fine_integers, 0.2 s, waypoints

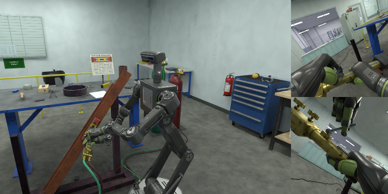R 573 -197 771, 81 8 -58, 58 -1 82, 0, tips 76 59 99, 20 34 82, 6 28 75, -8 25 73, -19 25 74. L 512 -136 873, 31 -37 -88, -87 25 -42, 0, tips 16 -41 123, 17 -53 125, 6 -44 64, -10 -41 57, -21 -41 52. Base. Camera 700 1199 1606, -42 -86 -29, -90 43 1
57251,-19710,77146,16372,16981,9339,0,7614,5891,9936,2003,3365,8240,571,2802,7475,-804,2460,7283,-1881,2549,7361,51200,-13573,87325,-17337,24476,-7705,0,1580,-4057,12324,1677,-5320,12459,633,-4422,6386,-967,-4138,5715,-2139,-4055,5190,0,0,0

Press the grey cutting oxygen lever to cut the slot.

57197,-19710,77462,16767,17027,9521,0,6824,7923,8917,1962,3124,7967,562,2885,7054,-821,2484,7032,-1642,2518,6850,50900,-12720,88396,-17430,24441,-7539,0,1580,-4358,12223,1756,-4828,12281,675,-4496,6324,-1067,-4238,5615,-2098,-4040,5182,0,0,0
